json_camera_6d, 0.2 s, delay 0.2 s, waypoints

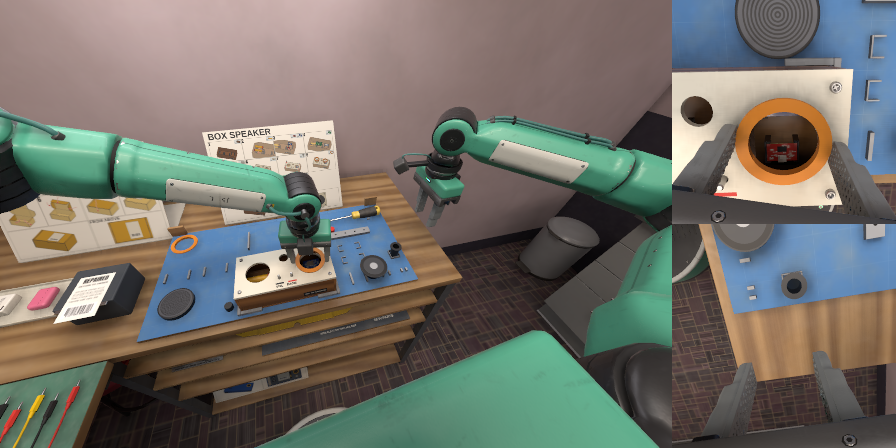R 223 -24 585, 1 72 70, -26 -67 69, 46. L -66 84 596, 1 65 76, 100 -4 2, 75. Base. Camera 573, 0 -72 -70
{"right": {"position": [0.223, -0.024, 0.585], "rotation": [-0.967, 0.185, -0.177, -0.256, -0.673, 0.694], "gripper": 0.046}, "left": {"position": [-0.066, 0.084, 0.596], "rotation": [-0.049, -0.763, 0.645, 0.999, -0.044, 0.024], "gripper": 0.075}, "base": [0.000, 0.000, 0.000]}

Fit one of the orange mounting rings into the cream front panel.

{"right": {"position": [0.223, -0.024, 0.585], "rotation": [-0.967, 0.185, -0.177, -0.256, -0.674, 0.693], "gripper": 0.046}, "left": {"position": [-0.066, 0.086, 0.595], "rotation": [-0.049, -0.738, 0.673, 0.999, -0.042, 0.027], "gripper": 0.065}, "base": [0.000, 0.000, 0.000]}
